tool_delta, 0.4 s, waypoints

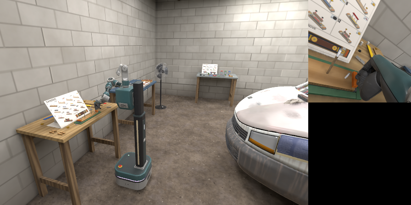R -684 725 1819, -25 97 8, -80 -25 54, 0, tips 21 44 80, 17 49 125, 6 44 74, -10 40 67, -22 39 60. Base. Camera 768, 0 33 94, 100 0 0

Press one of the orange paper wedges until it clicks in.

R509516441502499499500t500500500i500499500m500499501r500500500l500500500 B500500501
